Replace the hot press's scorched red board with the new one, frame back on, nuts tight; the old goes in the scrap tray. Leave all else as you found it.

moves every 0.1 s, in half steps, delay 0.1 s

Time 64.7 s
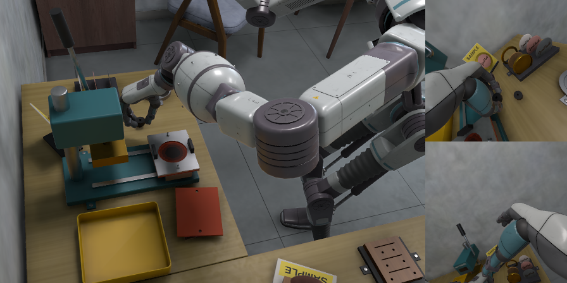C547 R472645541480541411404475510119t521486652i530630654m506630655e566721631 L466737483501600500599499513019t521464653i534424654m508425654e547647389

L497566501
L500540500
L503520499
hold
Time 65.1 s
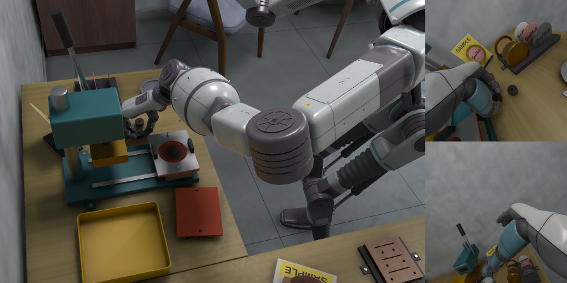C547 R472645541480541411404475510119t521486652i530630654m506630655e566721631 L466746483500600500599500513019t521464653i534424654m508425654e546652391

hold
Lt501490498i498506498m500503499
Lt500497500i499502500m500501500
Lt500501500i500499500m500499500
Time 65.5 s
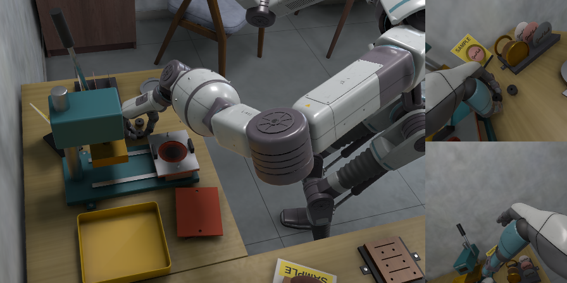C547 R472645541480541411404475510119t521486652i530630654m506630655e566721631 L466746483500600501599500513020t521465653i534423655m508425654e546652390

hold
Li500499500m500499500
Lt500501500i500499500m500499500
Lt500503500i500497500m500497500
Lm500496500
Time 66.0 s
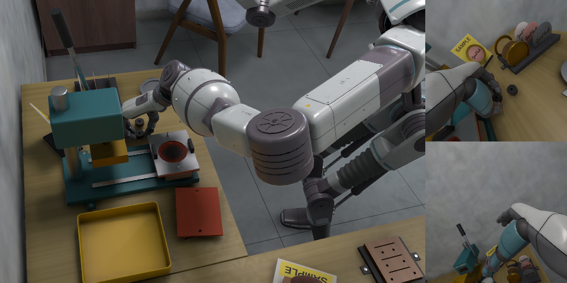C547 R472645541480541411404475510119t521486652i530630654m506630655e566721631 L466746483500600501599500513024t521466653i534421655m508423654e546652390

Li500497500
Lt501500500m500497500
Lt501498500
hold
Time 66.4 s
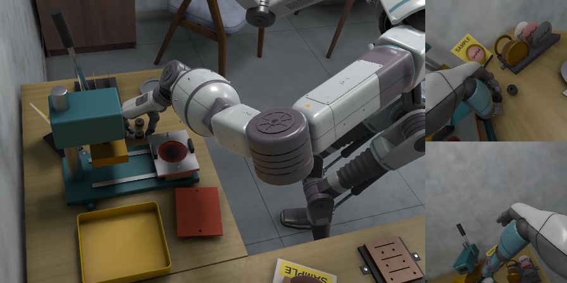C547 R472645541480541411404475510119t521486652i530630654m506630655e566721631 L466746483500600501599500513029t521467653i534418655m509418654e546652390

Lt500499500
hold
Lm501499500
hold
L499486502
L499462502
L501430498e504458490
L505404496
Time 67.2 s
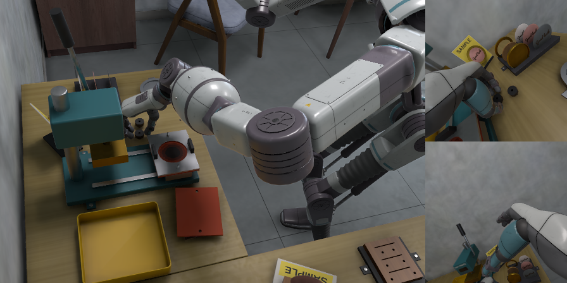C547 R472645541480541411404475510119t521486652i530630654m506630655e566721631 L465741483500600500599500513029t521467653i534418655m509417654e547648389

L521400485500496500500
L548418466500492500500
L574448447498488499500
L589476436498488499500
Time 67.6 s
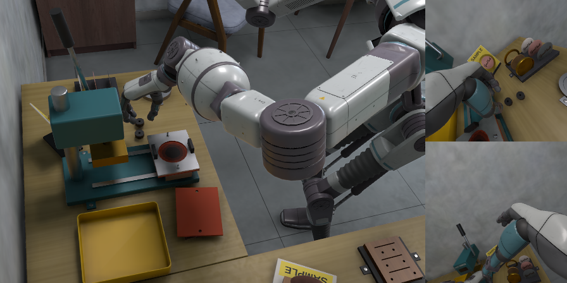C547 R472645542480541411404475510119t521486652i530630654m506630655e566721631 L472724479499600501599501516029t521467653i534418655m509417654e554640381

L592494433498486499500e572494439
L592502433501486498500e577498442
L582500443501486498500e569498452
L567502455499490497500
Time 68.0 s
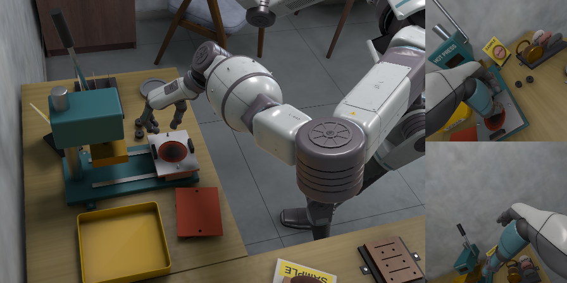C547 R472645541480541411404475510119t521486652i530630654m506630655e566721631 L490722465499600501597501526029t521467653i534418655m509417654e569640369

L543502470498492499500
hold
hold
hold
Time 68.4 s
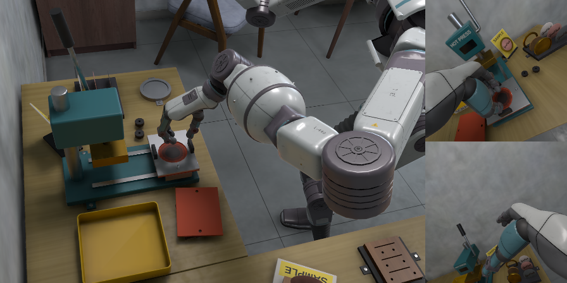C547 R472645541480541411404475510119t521486652i530630654m506630655e566721631 L498722460499600500595501530029t521467653i534418655m509417654e574641367

L500500500
Li500499500
Lt500509502i500487501m500495501
Lt498533501i500461496m499480500
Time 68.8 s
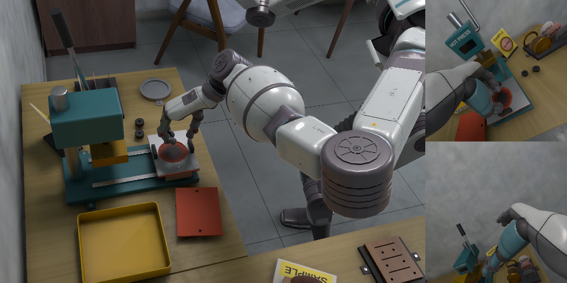C547 R472645541480541411404475510119t521486652i530630654m506630655e566721631 L498722460499600500595501530033t521468654i534415655m510416655e574640367

Lt498557492i499442487m498453494
Lt500564478i497441478m497438483
Lt501543480i495463482m497448480
Lt501524482i497479486
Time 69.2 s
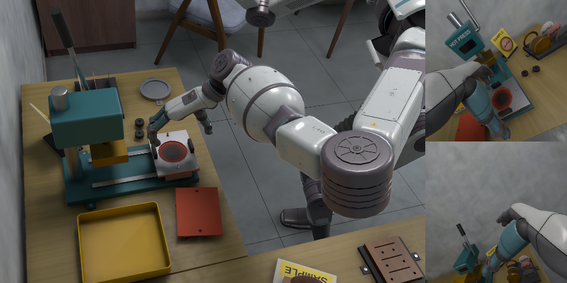C547 R472645541480541411404475510119t521486652i530630654m506630655e566721631 L497722460499600500595501530119t521534640i531348637m507354641e574640367

Lt501511490m499486490
hold
Li500499499m500496497
L497502498t500498501i500502502m500502502
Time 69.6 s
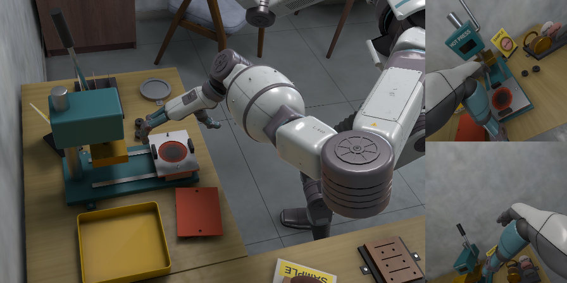C547 R472645541480541411404475510119t521486652i530630654m506630655e566721631 L497722460499600500595501530119t522544631i530340630m506340632e574640367

L483508494t500494504i500506505m500506506
L469518490499502497500t500492508i500509508m500509509
L468532491t500489510i500510510m500510510
L479542496t500489509i500511510m500511509
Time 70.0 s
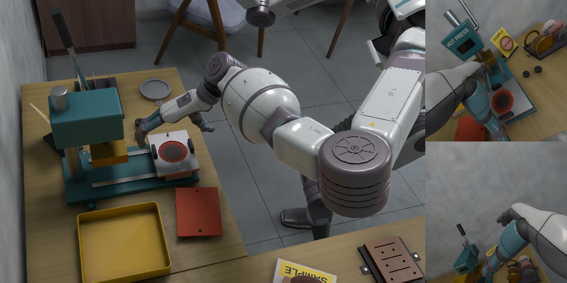C547 R472645541480541411404475510119t521486652i530630654m506630655e566721631 L493725459501600500596499529119t522536638i530348638m506349641e572641368

L492546497t500489507i500511509m500512508
L498538499i500512508m500512508
L503524499i500507504m500505503
Lt500498501i500506504m500505503
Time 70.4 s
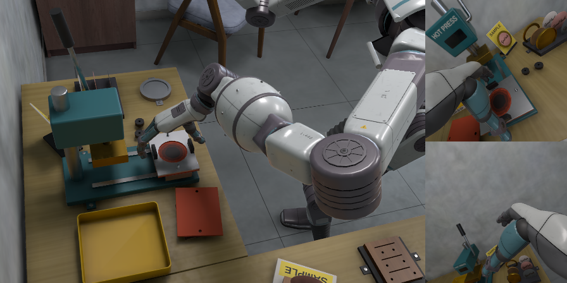C547 R472645541480541411404475510119t521486652i530630654m506630655e566721631 L492733458501600500596499529119t522525645i530362649m506362650e571645369

Lt500498501
Lt500495503i500503502
Lt500501499i500504501m500502501
Lt500496501i500506502m500503501
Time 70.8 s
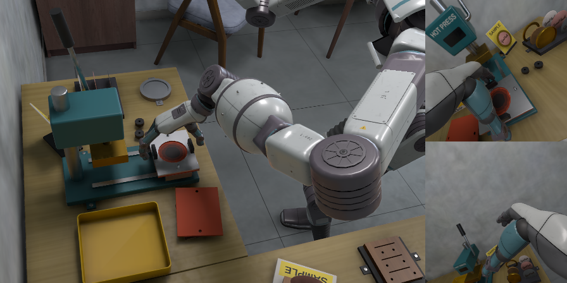C547 R472645541480541411404475510119t521486652i530630654m506630655e566721631 L492733458501600500596499529119t522522647i530366651m506365651e571645368

Lt500499501i500504503m500502502
Lt500497503m500504503
Lt500497502i500502501m500504502
Lt500495503i500503501m500506501
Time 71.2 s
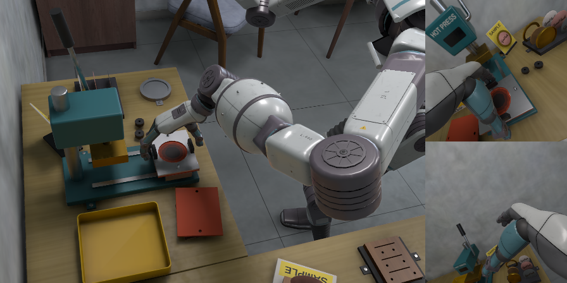C547 R472645541480541411404475510119t521486652i530630654m506630655e566721631 L492733458501600500596499529119t521520649i530370653m506369654e571645368

Lt500494503m500505500
Lt500495502m500505500
Lt500494502i500502501m500505500
Li500506501m500505500
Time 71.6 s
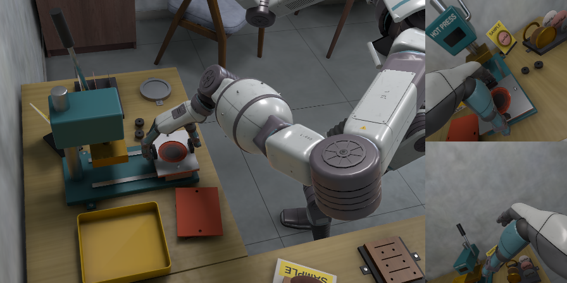C547 R472645541480541411404475510119t521486652i530630654m506630655e566721631 L492733458501600500596499529119t522513652i530373654m506375654e571645368

Lt500501500i500507501m500505500
Lt500499500i500502500m500501500
Lt500491502i500502501m500503500
Lt500482504i500506502m500504500
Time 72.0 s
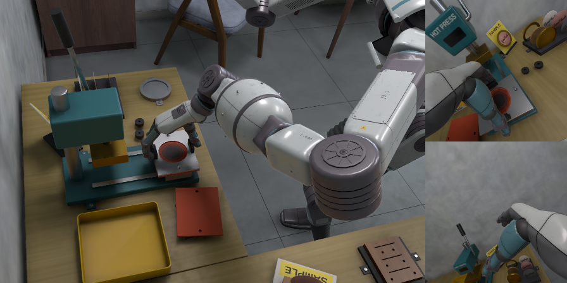C547 R472645541480541411404475510119t521486652i530630654m506630655e566721631 L492733458501600500596499529117t521514651i530376655m506378654e571645368

Lt500478505i500510503m500506501
Lt500480505i500511503
Lt501479506i500514502m500510501
Li499516502m500511500
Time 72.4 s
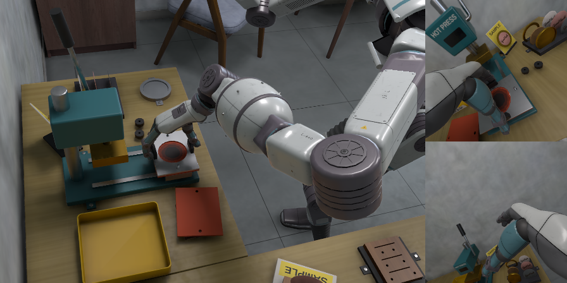C547 R472645541480541411404475510119t521486652i530630654m506630655e566721631 L492733458501600500596499529115t521511652i530375655m506377655e571645368

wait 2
Li500511502m500509500
L500498500
L500488500e500488500
L500474500
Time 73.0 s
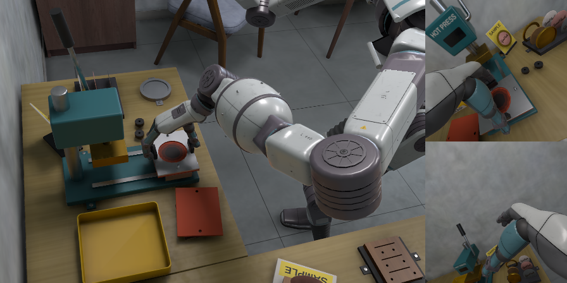C547 R472645541480541411404475510119t521486652i530630654m506630655e566721631 L492733458501600500596499529113t522512652i530378655m506378654e571644368

L497462501
L500458500
L499458502
L500462504
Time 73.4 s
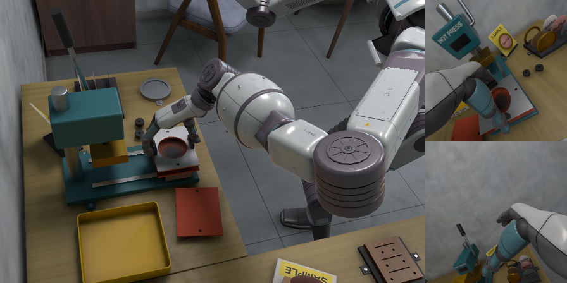C547 R472645541480541411404475510119t521486652i530630654m506630655e566721631 L492726458501600500596499529113t522512653i530378655m506378654e572641368

L498472522
L498480544t499479504
L495488578e433496545
L495494601e413500566
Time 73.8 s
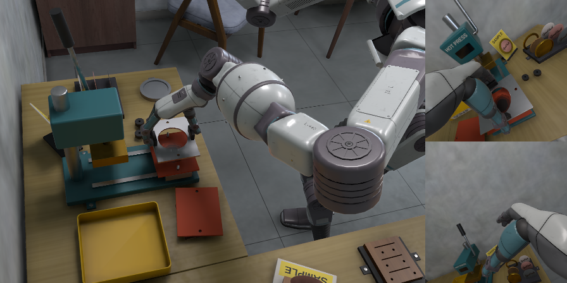C547 R472645541480541411404475510119t521486652i530630654m506630655e566721631 L491721464500600500596499529113t522511653i530378655m506378654e566640372

L492498616e403500578
L491498618e406502585
L492502616e409508594
L494510610e419514593
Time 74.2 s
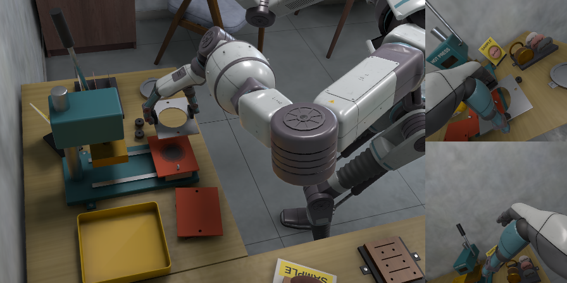C547 R472645542480541411404475510119t521486652i530630654m506630655e566721631 L490721487501600500596499529112t522511653i530378655m506378654e547641389

L497546579e442532572
L500584545e467552548
L499602516e486558526
L500592504e494550517
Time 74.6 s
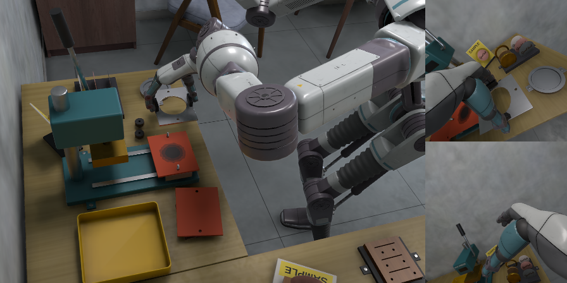C547 R472645542480541411404475510119t521486652i530630654m506630655e566721631 L489733502501600499596499529112t522511653i530378655m506378655e538649400

L503572499e499538509
L503550499
L500522500
hold
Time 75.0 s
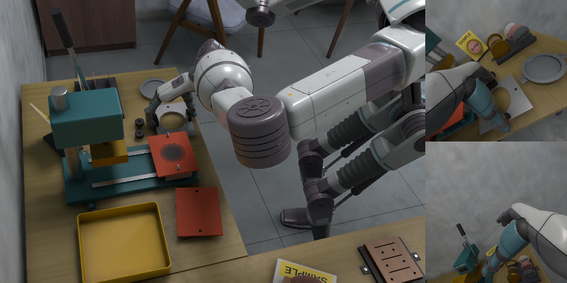C547 R472645541480541411404475510119t521486652i530630654m506630655e566721631 L489746502501600500596499529112t522511653i530378655m506378654e538656402

hold
hold
L500502500t499490502i500506501m500505500
Lt500499500i500501500m500501500
Lt500501500i500499500m500499500
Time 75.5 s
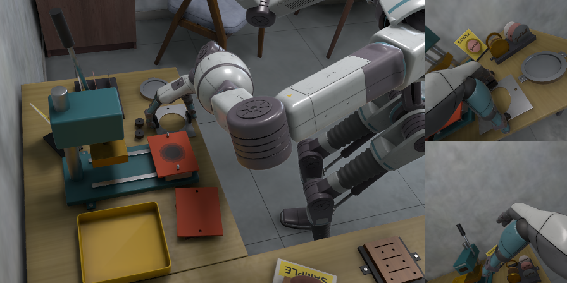C547 R472645541480541411404475510119t521486652i530630654m506630655e566721631 L489747502500600500596500529114t521511652i530377655m506378654e538656402

hold
Li500499500m500499500
Lt501500500i500499500m500499500
Lt500503499i500495499m500494500
Li500495499m500493500
Li500496499
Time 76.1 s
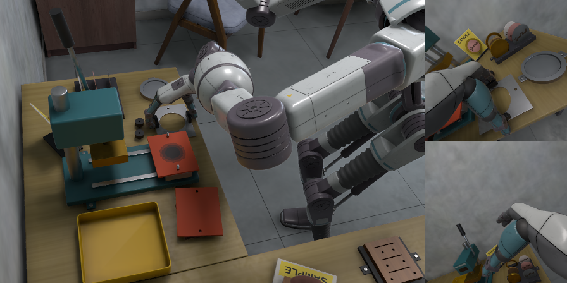C547 R472645541480541411404475510119t521486652i530630654m506630655e566721631 L489747502501600500596499529119t522515651i530371654m506372654e538656402

Lt500499500i500499500m500498500
hold
hold
L500476500t500504498i500496498m500496498
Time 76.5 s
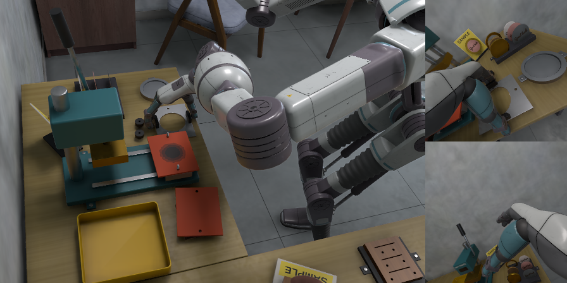C547 R472645541480541411404475510119t521486652i530630654m506630655e566721631 L489747502501600500596499529119t522514651i530370653m506370654e538656402

L499452497m500495498
L500426488t500504498i500495497m500496498
L503422473i500493497
L503438443
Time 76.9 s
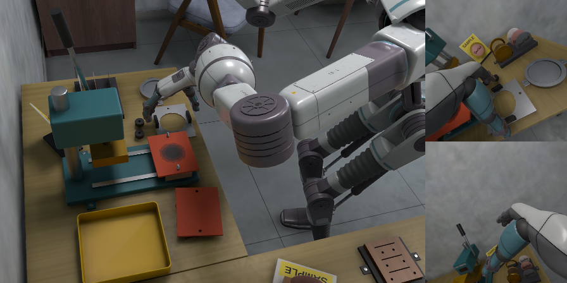C547 R472645542480541411404475510119t521486652i530630654m506630655e566721631 L489734499500600500596500529119t522518649i530369653m506365652e540649398

L504468412e558468428
L506492394e572478418
L504498393e577484421
L505500396e580494427
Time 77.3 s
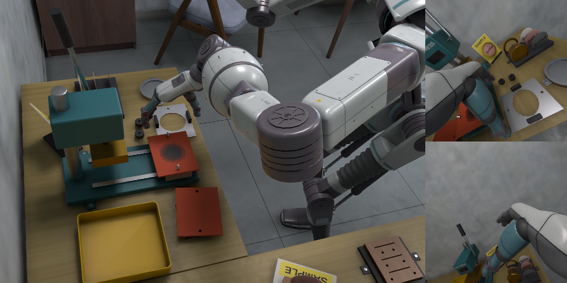C547 R472645541480541411404475510119t521486652i530630654m506630655e566721631 L490730480501600500596499529119t522519649i530367652m506365652e553644383

L502498404e577492435
L503502421e563492450
L503502443
L502500471
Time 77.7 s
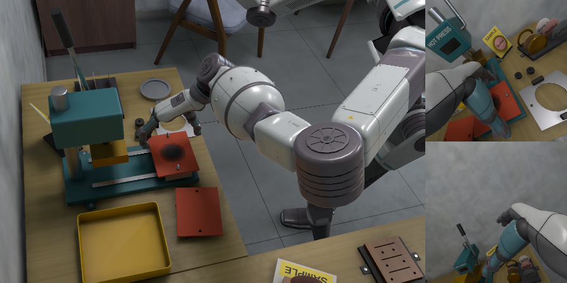C547 R472645541480541411404475510119t521486652i530630654m506630655e566721631 L491730464501600500596499529119t522519649i530367652m506365652e566643372

hold
hold
L499500502
hold
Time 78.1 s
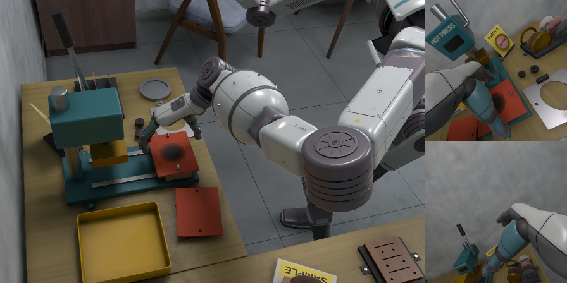C547 R472645542480541411404475510119t521486652i530630654m506630655e566721631 L491730463501600500596499529119t522519649i530367652m506365652e567643371

hold
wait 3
L498518499
L498534499500498500500
L499544497
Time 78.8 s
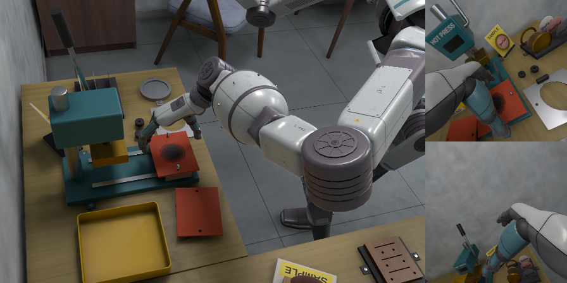C547 R472645542480541411404475510119t521486652i530630654m506630655e566721631 L491732463501600500596499529119t522519649i530367652m506365652e567644371

L498540499501498503500
L500526500
hold
hold
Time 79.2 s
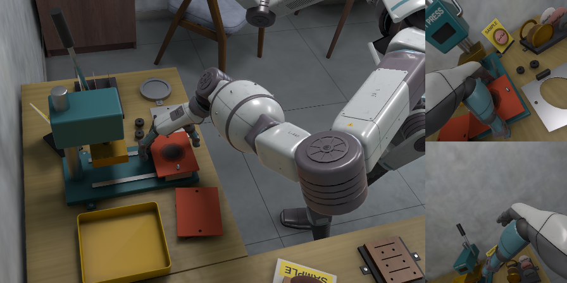C547 R472645541480541411404475510119t521486652i530630654m506630655e566721631 L490739462500600500595500530119t522519649i530367652m506365652e566647372

hold
hold
Lt500497502i500506502m500504502
Lt500495502i500508502m500505502
Lt500495503m500505502
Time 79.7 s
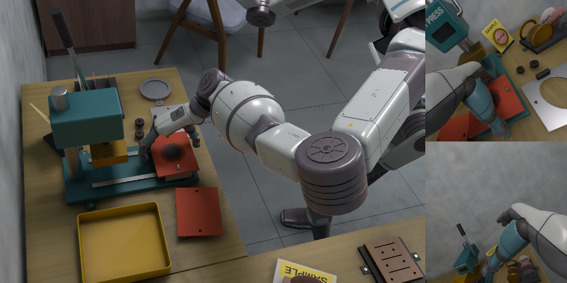C547 R472645541480541411404475510119t521486652i530630654m506630655e566721631 L490739462500600500595500530119t521518650i530372654m506367653e566647372

Lt500495502i500498500m500505501
Lt500501499m500504500
Lm500505500
Lt500501499m500505500
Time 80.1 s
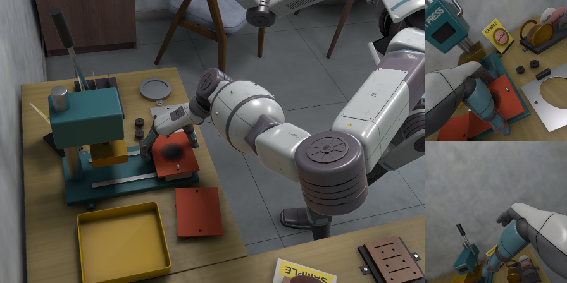C547 R472645541480541411404475510119t521486652i530630654m506630655e566721631 L490739462500600500595500530119t522515651i530373654m506373654e566647372

Lm500506500
Lm500505500
Lm500505500
Lt500491503i500504501m500501500
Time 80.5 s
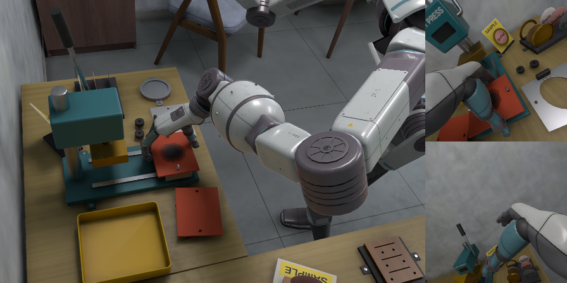C547 R472645541480541411404475510119t521486652i530630654m506630655e566721631 L490739462500600500595500530119t522516650i530372654m506379654e566647372

Lt500486505i500508502m500502501
Lt500482505i500510503m500504501
Li500509502m500507500
Lt500486503m500507500
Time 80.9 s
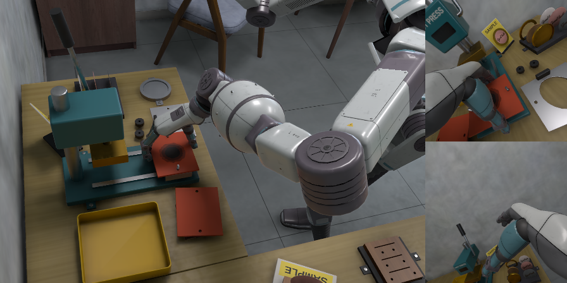C547 R472645541480541411404475510119t521486652i530630654m506630655e566721631 L490739462500600500595500530114t521511653i530375655m506378655e566647372

hold
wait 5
L500496500
L500490500
L500486500
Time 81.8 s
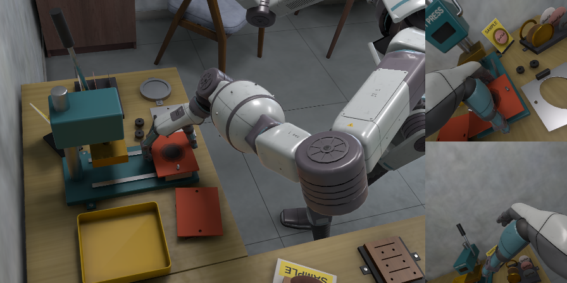C547 R472645541480541411404475510119t521486652i530630654m506630655e566721631 L490738462500600500595500530113t521511653i530376655m506379655e566647372

L500484500
hold
L500494500
hold
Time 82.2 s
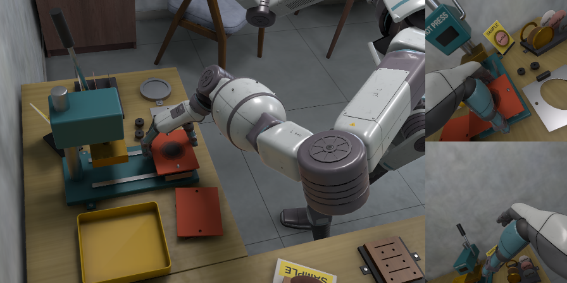C547 R472645541480541411404475510119t521486652i530630654m506630655e566721631 L490736462499600500595501530113t521511653i530376655m506379655e567646372

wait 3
Lt500487503
hold
hold
L499492502
L499482502
L499474502
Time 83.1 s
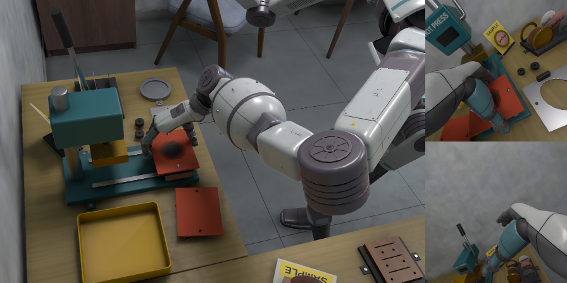C547 R472645541480541411404475510119t521486652i530630654m506630655e566721631 L490735462499600500595500530114t521512653i530376655m506379655e567646371

L502472501e500482500
L500472500
L500474496
L505480482
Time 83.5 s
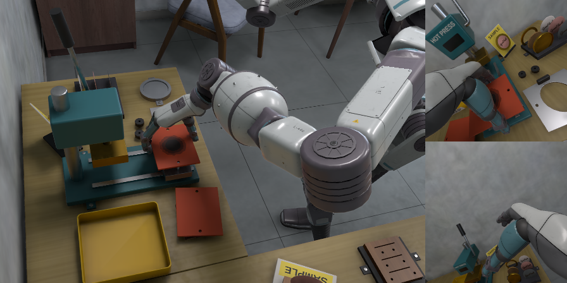C547 R472645541480541411404475510119t521486652i530630654m506630655e566721631 L490730463499600500595501530114t521511653i530376655m506379655e568643371

L510482462498500499500
L517488433t501488503
L523494408
L527500394
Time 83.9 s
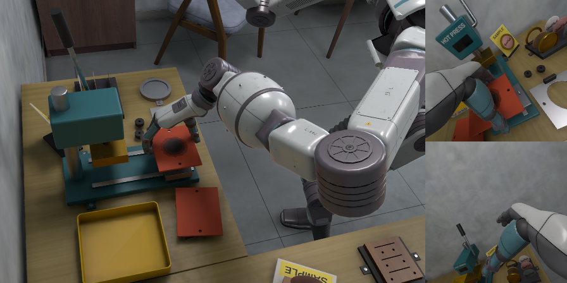C547 R472645542480541411404475510119t521486652i530630654m506630655e566721631 L493727453500600499595500530114t522512652i530376655m506379655e579641364

L528500392e607494452
L527500394e605492458
L522500395e604498464
L511502393e594500472
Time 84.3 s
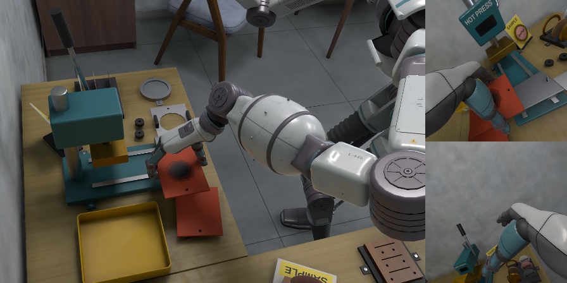C547 R472645541480541411404475510119t521486652i530630654m506630655e566721631 L498727431500600500595500530114t522512652i530376655m506379655e601641355

L495504392500502500500
L468508401
L444512412500504500500
L419512429500504500500
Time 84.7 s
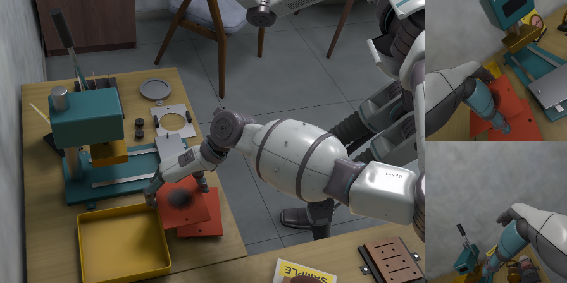C547 R473645541480541411404475510119t521486652i530630654m506630655e566721631 L495728411500600500596500529114t522512652i530376655m506379655e611641352

L408514444500506500500
L404514457500506500500t499488503e438494515
L408514462499506502500e433494519
L424510470
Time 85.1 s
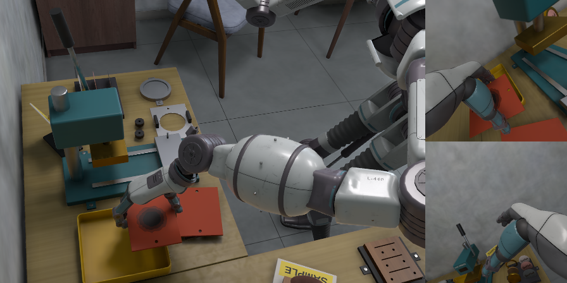C547 R472645541480541411404475510119t521486652i530630654m506630655e566721631 L477731399501600501597499525114t522512652i530377655m506379655e599640355

L446508477499502502500
L471504489
hold
L500498500
